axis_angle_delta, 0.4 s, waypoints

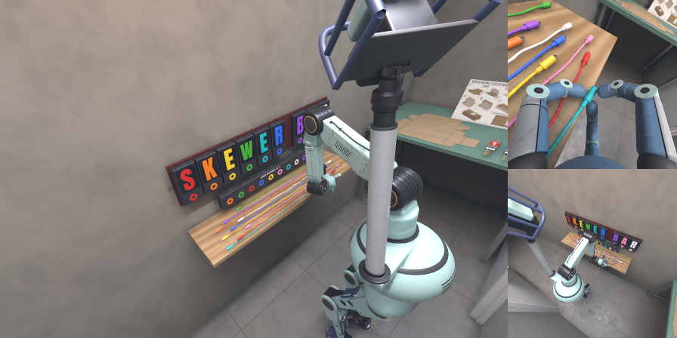R 372 -255 803, 22 -88 -42, -97 -17 -16, 20, tips 0 -19 133, 15 8 133, -15 8 133. Base. Camera -244 711 1661, 68 -47 -56, -62 -78 -10

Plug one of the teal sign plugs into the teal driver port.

position: -0.2 0.1 1.2; rotation: -0.82 -0.44 -0.37 0.2; gripper: 0.5; thumb: 0.0 0.8 0.0; index: -0.7 -0.4 0.0; middle: 0.8 -0.4 0.0
base: 0.0 0.0 0.0
